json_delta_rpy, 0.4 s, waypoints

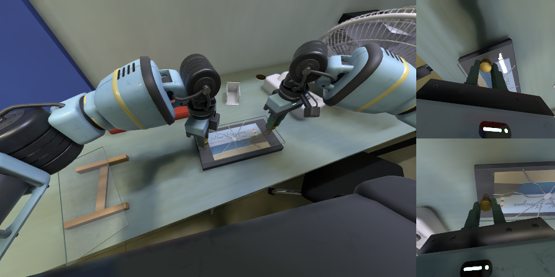R 491 -305 825, 0 0 -100, -25 97 0, 25. L 476 -55 824, -1 -1 -100, 86 -52 -1, 25. Base. Camera 220 -15 1186, 58 -12 -81, -21 -98 0

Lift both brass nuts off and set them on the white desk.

{"right": {"position": {"x": 0.5, "y": -7.7, "z": 19.5}, "rotation": {"roll": 0.0, "pitch": -0.1, "yaw": -14.3}, "grip": 0.16}, "left": {"position": {"x": -1.6, "y": 5.8, "z": 16.8}, "rotation": {"roll": 0.0, "pitch": 0.0, "yaw": -4.2}, "grip": 0.16}, "base": {"forward": 0.0, "left": -0.2, "turn_left": 0.0}}
